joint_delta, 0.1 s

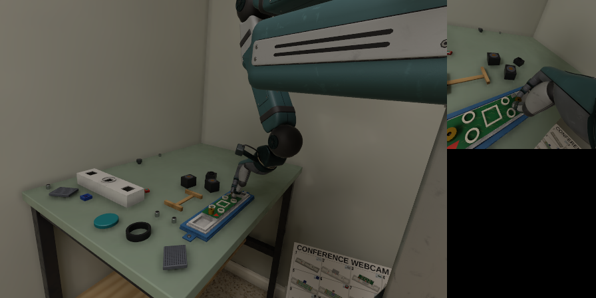R joints 5 81 134 -77 32, 370 5 839, 18 31 -93, 87 -50 0, 3, tips 15 34 123, 16 60 125, 7 44 65. Torso joints 837. Base. Camera -107 387 1133, 79 -55 -26, -55 -83 8

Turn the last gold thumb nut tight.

R509535492444589497t501508498i501491498m500500501 B500500500
